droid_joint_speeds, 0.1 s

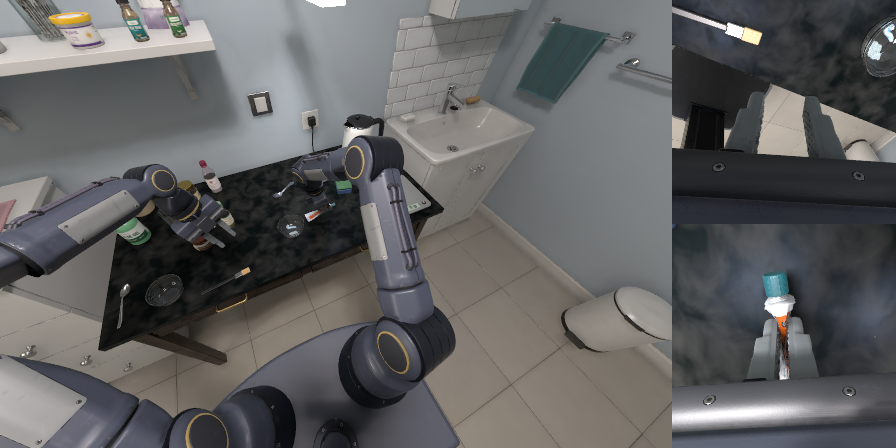R joints -4 55 -3 72 -39 58 -61, 599 -244 48, 4 -26 -97, -99 8 -7, 7. L joints 18 42 46 85 -32 72 -120, 499 96 184, -8 -29 -95, 44 -87 23, 32. Torso joints 458. Camera 42 -32 705, 56 -26 -79, -43 -90 0

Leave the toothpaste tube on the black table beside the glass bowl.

[-0.16, 0.27, -0.07, -0.09, -0.23, 0.11, -0.21, 0.93, 0.00, 0.00, 0.00, 0.00, 0.00, 0.00, 0.00, 0.71, 0.000]
